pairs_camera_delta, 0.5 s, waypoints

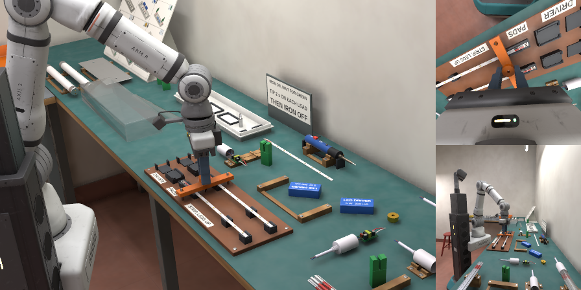R -30 70 1494, 8 90 44, -17 -42 89, 27. Base. Camera 761, -8 -90 -43

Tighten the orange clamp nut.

position x=-1 y=+0 z=+0 rotation rx=+4.7 ry=+56.7 rz=+27.7 grip=-27 | base forward=-1 left=+0 turn_left=+0.0
